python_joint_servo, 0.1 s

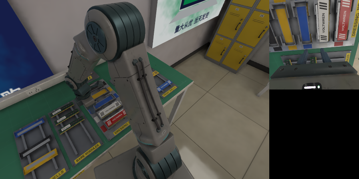R joints -7 24 18 121 -13 37 110, 450 155 64, 0 0 -100, -97 -23 0, 44. Torso joints 520. Base. Camera -7 116 674, 59 -29 -76, -44 -90 0
arm.servo_j([-0.115, 0.425, 0.315, 2.110, -0.221, 0.641, 1.916])
arm.gripper.move(0.044)
torso.move(0.520)
base.move(0.000, 0.000, 0.000)

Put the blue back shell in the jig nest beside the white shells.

arm.servo_j([-0.236, 0.495, 0.317, 1.988, -0.235, 0.694, 2.032])
